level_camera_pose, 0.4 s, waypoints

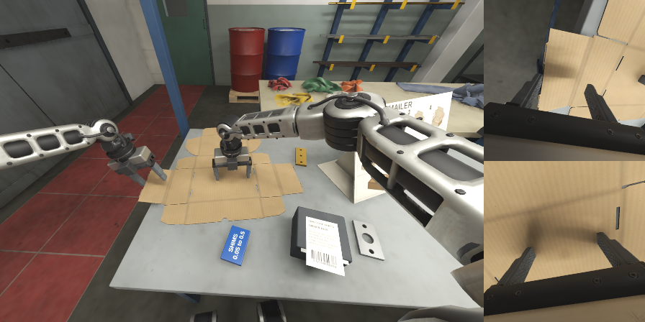R -34 460 400, 0 100 0, 99 0 10, 104. L -307 431 358, 27 96 2, 96 -27 9, 72. Base. Head -8 44. Camera 475, 0 69 72, 100 0 0
R492615350500600500599500510104 L423608340527596502596473509072 B500500500 E500500

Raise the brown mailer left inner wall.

L424605340533594503594467508066
